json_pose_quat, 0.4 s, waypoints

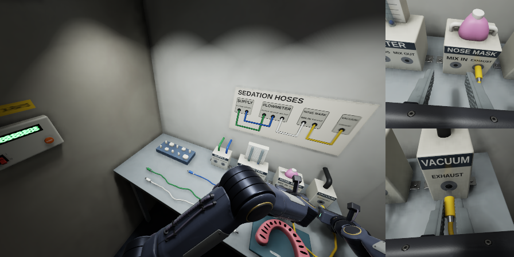R 632 -359 56, 82 0 -57, 0 -100 0, 14. L 600 -168 128, 83 0 -56, 0 -100 0, 45. Base. Camera 52 40 716, 74 41 -53, 48 -88 0
{"right": {"position": [0.632, -0.359, 0.056], "rotation": [0.000, -0.886, -0.001, -0.464], "gripper": 0.014}, "left": {"position": [0.600, -0.168, 0.128], "rotation": [0.001, -0.885, -0.002, -0.466], "gripper": 0.045}, "base": [0.000, 0.000, 0.000]}

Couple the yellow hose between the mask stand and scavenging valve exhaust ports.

{"right": {"position": [0.652, -0.359, 0.056], "gripper": 0.000}, "left": {"position": [0.600, -0.168, 0.127]}}
